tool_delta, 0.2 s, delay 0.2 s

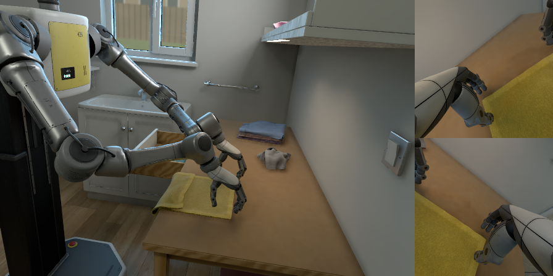R 103 520 821, -1 100 0, 99 1 -13, 56, tips 13 15 134, 25 87 135, 6 87 135, -11 87 132. L 134 521 1046, -1 100 0, -99 -1 14, 55, tips 13 -15 134, 25 -87 135, 6 -87 135, -12 -87 131. Base. Camera 1363, 3 33 94, 100 -8 0

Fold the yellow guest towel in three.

R500501503500500500500t500501500i500500500r500500500 L500499503500500500500t500500500i500501500m500501500r500501500 B500500500
